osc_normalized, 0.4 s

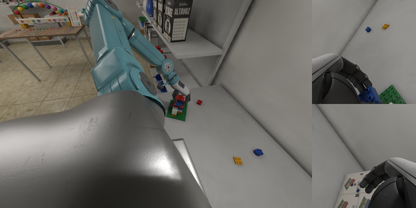R 469 -300 237, 0 0 -100, 96 29 0, 51, tips 15 14 124, 21 80 125, 4 79 125. L 310 446 137, 0 0 -100, -89 46 0, 26, tips 15 -25 124, 24 -66 125, 7 -66 125. Base. Head 78 49. Camera 90 77 584, 14 65 -75, 98 -21 0

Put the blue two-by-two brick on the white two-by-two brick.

[0.000, 0.000, 0.000, 0.000, 0.000, 0.000, -0.07, 0.000, 0.000, 0.000, 0.000, 0.000, 0.000, 0.000, 0.000, 0.000, -0.090, 0.012, -0.113, -0.005, 0.004, -0.021, 0.77, 0.000, 0.000, 0.000, 0.000, 0.000, 0.000, 0.000, 0.000, 0.000, 0.000, 0.000, 0.000, 0.000, 0.000]
